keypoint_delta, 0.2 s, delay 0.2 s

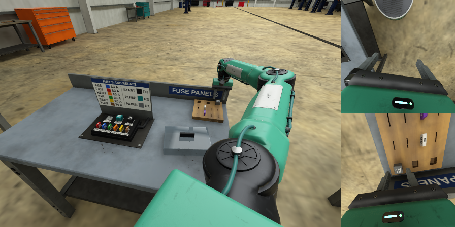R 308 501 825, 0 100 1, -98 -1 21, 46. L -440 202 10, 0 100 0, -53 0 -85, 110. Base. Head -58 37. Camera 575, 0 61 80, 100 0 0

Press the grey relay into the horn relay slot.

R500530499 L500500500 B500500500
